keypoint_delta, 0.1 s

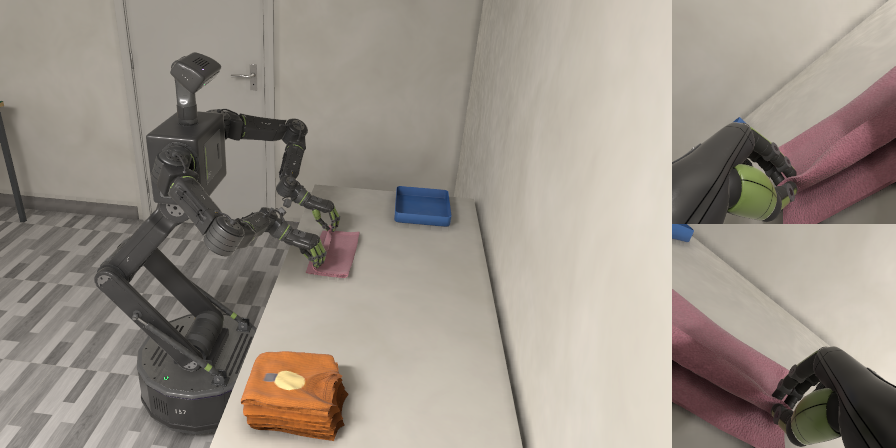R -25 1011 1624, 36 93 -6, 92 -37 -16, 0, tips 16 43 122, 21 58 126, 4 57 125, -13 52 122, -28 54 109. L 19 1012 1859, 36 93 -7, -92 37 16, 1, tips 15 -41 123, 21 -57 126, 4 -56 125, -12 -50 121, -28 -52 109. Base. Camera 1827, 2 47 88, 100 -4 0

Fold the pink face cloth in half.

R502498500493502500493503500t499501500i499495498m500500499r500504500l500505500 L502498500496501499488505501t500504500i500500498m500498499r500493500l500493500 B500500500
